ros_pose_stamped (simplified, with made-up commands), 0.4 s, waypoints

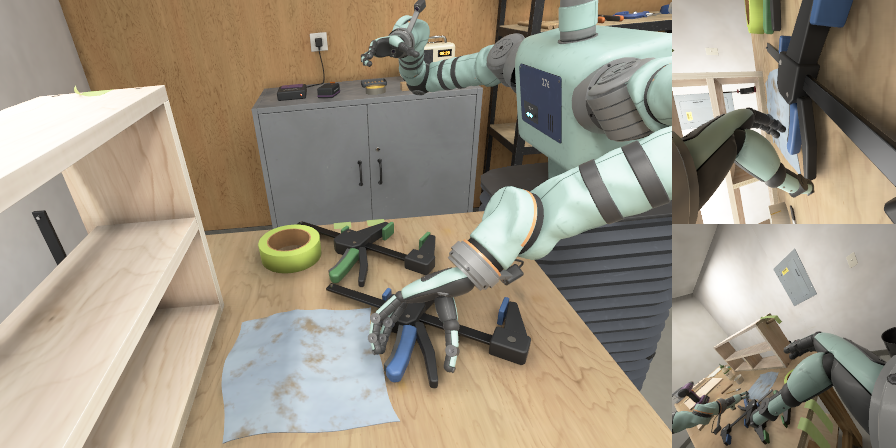R 416 -47 300, -13 97 -19, 99 14 1, 81, tips 13 -10 103, 18 89 104, 3 90 105. L 476 512 30, 29 60 -74, -90 43 0, 74, tips 12 4 104, 18 -82 105, 3 -83 105. Camera 550 881 422, 2 -88 -48, -100 3 -8
right_pose: {position: {x: 0.4161, y: -0.0472, z: 0.2997}, orientation: {x: -0.505, y: -0.585, z: -0.421, w: 0.475}}
right_gripper: {position: 0.0806}
right_thumb: {thumb_x: 0.0126, thumb_y: -0.0103, thumb_z: 0.1033}
right_index: {index_x: 0.0178, index_y: 0.0890, index_z: 0.1043}
right_middle: {middle_x: 0.0034, middle_y: 0.0896, middle_z: 0.1053}
left_pose: {position: {x: 0.4763, y: 0.5121, z: 0.0302}, orientation: {x: -0.498, y: 0.789, z: 0.191, w: 0.304}}
left_gripper: {position: 0.0737}
left_thumb: {thumb_x: 0.0123, thumb_y: 0.0035, thumb_z: 0.1040}
left_index: {index_x: 0.0176, index_y: -0.0824, index_z: 0.1052}
left_middle: {middle_x: 0.0032, middle_y: -0.0833, middle_z: 0.1052}

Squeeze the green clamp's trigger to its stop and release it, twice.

right_pose: {position: {x: 0.4153, y: -0.0475, z: 0.2999}, orientation: {x: -0.504, y: -0.586, z: -0.421, w: 0.475}}
left_pose: {position: {x: 0.4871, y: 0.4641, z: 0.0848}, orientation: {x: -0.489, y: 0.795, z: 0.188, w: 0.305}}
left_gripper: {position: 0.0729}
left_thumb: {thumb_x: 0.0127, thumb_y: 0.0036, thumb_z: 0.1037}
left_index: {index_x: 0.0180, index_y: -0.0819, index_z: 0.1054}
left_middle: {middle_x: 0.0033, middle_y: -0.0821, middle_z: 0.1052}
